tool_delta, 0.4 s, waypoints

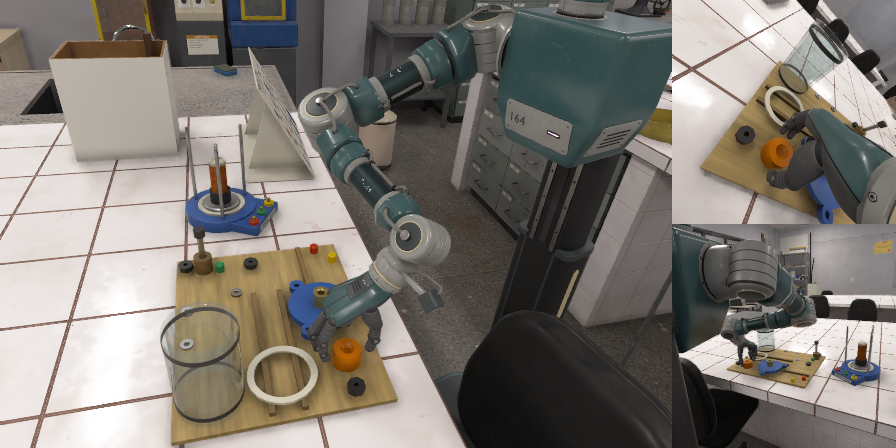R 45 602 545, 0 100 1, -98 0 -21, 61, tips 15 9 124, 23 85 126, 6 85 125, -10 40 66, -22 39 60. Base. Camera 644, 2 55 84, 100 -4 0

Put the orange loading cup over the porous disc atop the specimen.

R500501509500500500501t500500500i500500500m500500500r500500500l500500500 B500500500
